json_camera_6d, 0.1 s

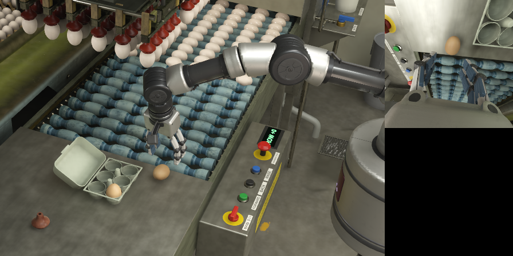R -72 62 1794, 6 65 75, -88 -33 35, 69. Camera 1177, 8 -81 -58
{"arm": {"position": [-0.072, 0.062, 1.794], "rotation": [-0.477, 0.683, -0.553, -0.877, -0.326, 0.353], "gripper": 0.069}}

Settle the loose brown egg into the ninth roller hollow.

{"arm": {"position": [-0.075, 0.069, 1.799], "rotation": [-0.473, 0.683, -0.556, -0.879, -0.326, 0.347], "gripper": 0.069}}
